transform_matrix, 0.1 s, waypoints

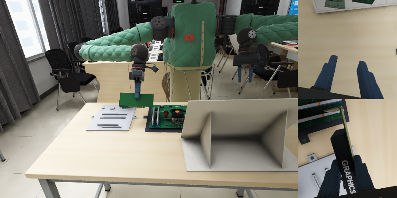R 631 -396 958, 39 -11 -92, 91 -8 40, 22. L 619 133 1006, 39 -8 -92, -38 -92 -8, 34. Base. Camera 1452 -335 1325, -90 -1 -43, 2 100 -5
right matrix: 0.120 0.914 0.388 0.631 0.991 -0.083 -0.109 -0.396 -0.068 0.398 -0.915 0.958; gripper: 0.022
left matrix: 0.840 -0.378 0.389 0.619 -0.380 -0.922 -0.075 0.133 0.387 -0.084 -0.918 1.006; gripper: 0.034
base: 0.000 0.000 0.000

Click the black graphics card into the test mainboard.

right matrix: 0.120 0.919 0.376 0.612 0.990 -0.083 -0.112 -0.316 -0.072 0.386 -0.920 0.958; gripper: 0.000
left matrix: 0.840 -0.389 0.379 0.619 -0.390 -0.918 -0.078 0.134 0.378 -0.082 -0.922 1.006
base: 0.000 0.000 -0.001
